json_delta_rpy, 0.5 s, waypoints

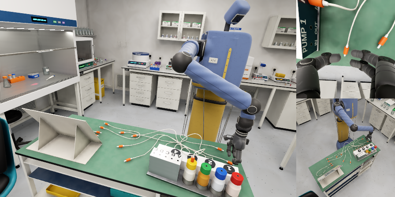R 662 173 45, -1 0 -100, -99 -15 1, 24, tips 0 -24 158, 15 23 160, -15 23 160. Base. Camera 1560 -60 718, -86 -32 -38, -37 92 6

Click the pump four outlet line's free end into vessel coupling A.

{"arm": {"position": {"x": -0.7, "y": -15.6, "z": -39.3}, "rotation": {"roll": 0.5, "pitch": -0.1, "yaw": -1.5}, "thumb": {"thumb_x": 0.0, "thumb_y": -0.1, "thumb_z": 0.0}, "middle": {"middle_x": 0.0, "middle_y": 0.0, "middle_z": 0.1}}}
